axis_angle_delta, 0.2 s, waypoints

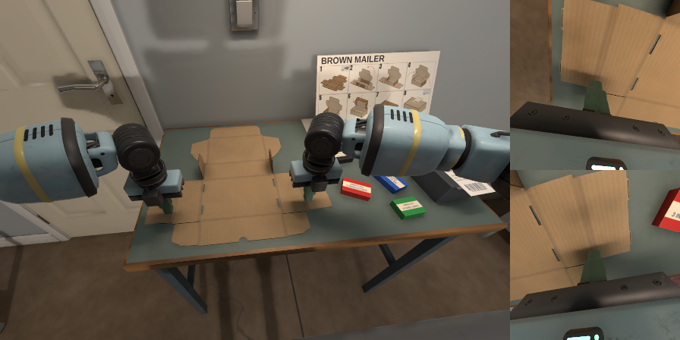R 509 -190 37, 1 -3 -100, -1 -100 3, 0. L 508 183 38, 0 2 -100, 0 -100 -2, 0. Base. Head -6 47. Camera 188 -9 504, 68 -7 -73, -11 -99 0

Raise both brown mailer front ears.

right position: -5.3 -1.0 -2.0; rotation: -0.43 0.90 0.01 0.6; gripper: 0.0
left position: -5.3 1.2 -2.0; rotation: 0.44 0.88 -0.17 0.5; gripper: 0.0
base: 0.0 -0.1 0.0
